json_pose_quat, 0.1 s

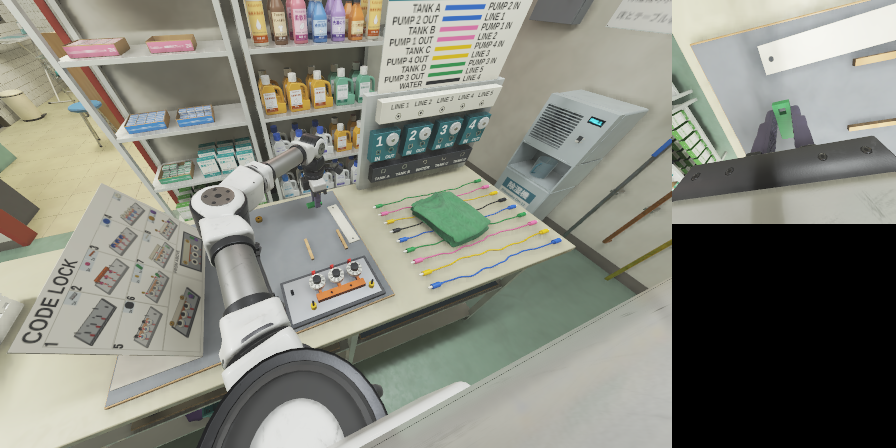R 859 -186 75, 1 0 -100, -100 -4 -1, 21. Base. Camera 244 -29 630, 64 -24 -73, -36 -93 0
{"arm": {"position": [0.859, -0.186, 0.075], "rotation": [0.004, -0.720, 0.694, -0.004], "gripper": 0.021}, "base": [0.000, 0.000, 0.000]}

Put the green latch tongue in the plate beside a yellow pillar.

{"arm": {"position": [0.822, -0.165, 0.094], "rotation": [0.002, -0.782, 0.623, 0.000], "gripper": 0.012}}
